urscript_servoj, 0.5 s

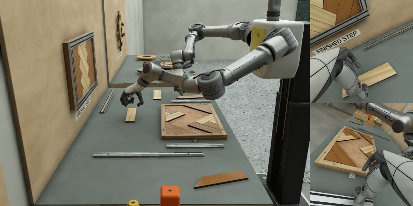R joints 71 62 -87 124 88 -34 2, 501 -93 70, -21 8 -98, 29 96 1, 33, tips 14 17 124, 16 84 125, 7 47 80, -11 43 71. L joints 58 31 -60 81 36 -63 70, 790 73 59, 0 -20 -98, -100 -4 1, 33, tips 14 -17 124, 16 -85 125, 7 -47 80, -11 -44 71. Torso joints 744. Base. Camera 662 1562 579, 0 -95 -32, -100 0 -2
servoj([1.2318, 1.0818, -1.5137, 2.1699, 1.5280, -0.5874, 0.0402]) # right
rq_move(174) # right
set_thumb([0.014, 0.017, 0.124]) # right
set_index([0.016, 0.084, 0.125]) # right
set_middle([0.007, 0.047, 0.080]) # right
set_ring([-0.011, 0.043, 0.071]) # right
servoj([1.0191, 0.5391, -1.0453, 1.4160, 0.6364, -1.0970, 1.2138]) # left
rq_move(174) # left
set_thumb([0.014, -0.017, 0.124]) # left
set_index([0.016, -0.085, 0.125]) # left
set_middle([0.007, -0.047, 0.080]) # left
set_ring([-0.011, -0.044, 0.071]) # left
set_torso([0.744])
set_base([0.000, 0.000, 0.0000])

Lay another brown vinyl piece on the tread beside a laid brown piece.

servoj([1.1440, 1.2924, -1.4284, 2.1827, 1.9975, -0.8218, -0.7560]) # right
rq_move(173) # right
set_thumb([0.014, 0.016, 0.124]) # right
set_index([0.016, 0.085, 0.125]) # right
servoj([1.0038, 0.4870, -1.0621, 1.3121, 0.6195, -1.0060, 1.1739]) # left
rq_move(173) # left
set_thumb([0.013, -0.017, 0.124]) # left
set_index([0.016, -0.084, 0.125]) # left
set_middle([0.007, -0.047, 0.079]) # left
set_base([0.000, 0.000, -0.0003])
